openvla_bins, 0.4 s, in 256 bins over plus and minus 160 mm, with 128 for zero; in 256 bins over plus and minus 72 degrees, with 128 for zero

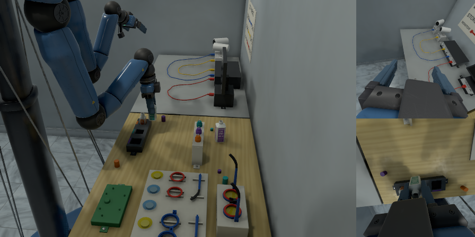R -109 -41 1341, 11 87 49, -6 49 -87, 30. L -221 -470 1676, 36 15 92, 90 22 -38, 94. Base. Camera 766, 0 -87 -49

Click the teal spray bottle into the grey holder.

88 152 139 128 131 130 64 128 128 128 128 128 128 255 128 128 128
